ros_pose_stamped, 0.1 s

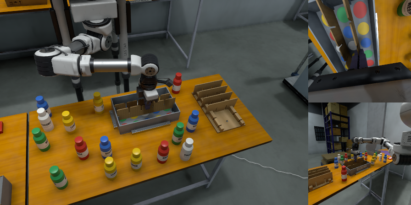R 640 119 84, 0 0 -100, 100 -1 0, 2. Base. Camera 1255 -124 824, -62 28 -73, 34 94 6
pose: {position: {x: 0.6401, y: 0.1185, z: 0.0836}, orientation: {x: 0.710, y: 0.704, z: 0.001, w: 0.001}}
gripper: {position: 0.0021}
base: {forward: 0.0000, left: 0.0000, turn_left: 0.000}

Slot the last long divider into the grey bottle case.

pose: {position: {x: 0.6401, y: 0.1185, z: 0.0646}, orientation: {x: 0.710, y: 0.704, z: 0.001, w: 0.001}}
gripper: {position: 0.0001}
